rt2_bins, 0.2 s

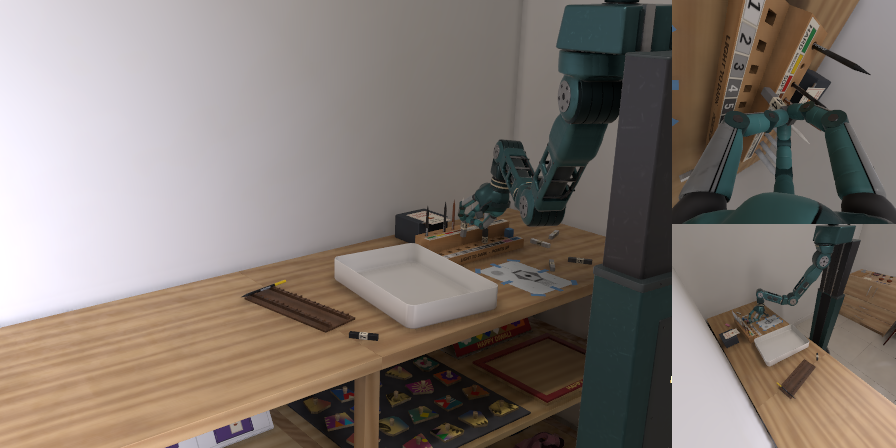R 614 -172 122, 74 7 -67, 67 -2 74, 3, tips 0 -3 147, 11 6 151, -12 7 151. Base. Camera -958 1201 747, 82 -49 -30, -51 -86 0

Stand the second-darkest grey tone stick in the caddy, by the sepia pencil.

0 130 119 116 120 131 135 255 128 128 128 128 128 128 128 128 128 128 128 128
